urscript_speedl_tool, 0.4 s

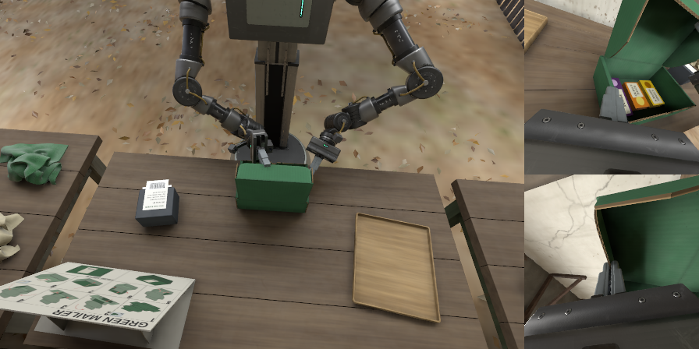R 20 676 465, 26 -27 -93, -3 96 -29, 2. L 180 800 517, -47 40 -78, -88 -17 44, 0. Base. Camera 1690, 1 84 54, 100 -1 0

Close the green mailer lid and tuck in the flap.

speedl(in_tool([-0.065, 0.002, -0.178, -0.37, 0.00, 0.13]), a=5) # right
rq_move(255) # right
speedl(in_tool([0.000, 0.000, 0.000, 0.00, 0.00, 0.00]), a=5) # left
rq_move(255) # left
set_base([0.000, 0.000, 0.000])
